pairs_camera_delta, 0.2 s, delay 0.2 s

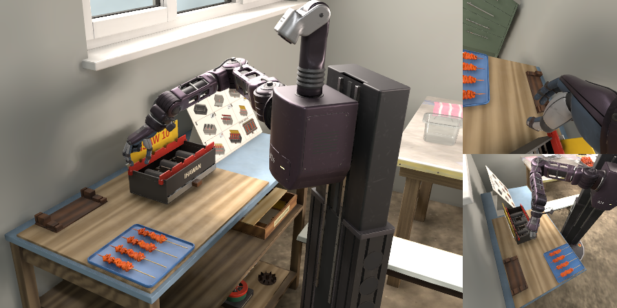R -285 23 1516, -4 93 37, -96 6 -27, 32, tips 12 17 105, 20 62 105, 6 62 105, -9 34 55, -18 33 50. Base. Camera 844, 2 -91 -41

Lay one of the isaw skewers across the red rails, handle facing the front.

position x=-6 y=+70 z=-82 rotation rx=+1.4 ry=-14.8 rz=-7.6 grip=+1 thumb thumb_x=+0 thumb_y=+0 thumb_z=+0 index index_x=+0 index_y=+0 index_z=+0 middle middle_x=+0 middle_y=+0 middle_z=+0 ring ring_x=+0 ring_y=+0 ring_z=+0 little little_x=+0 little_y=+0 little_z=+0
